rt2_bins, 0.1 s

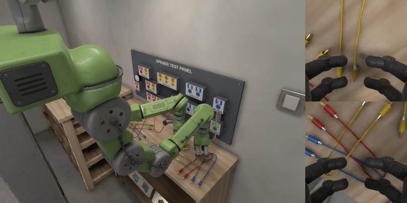R 537 -199 80, -1 0 -100, 72 69 -1, 24, tips 19 -20 130, 18 20 131, -18 20 131, -18 -20 131. L 565 -30 52, 0 0 -100, 66 75 0, 24, tips 19 20 130, 18 -20 131, -18 -20 131, -18 20 131. Base. Camera -58 -574 805, 54 67 -51, 75 -66 -6

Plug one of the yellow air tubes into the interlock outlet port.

0 128 128 128 128 128 128 206 128 128 128 128 128 128 128 128 128 128 128 128 129 127 126 128 128 128 210 128 126 128 128 130 127 128 130 127 128 126 127 128 128 128
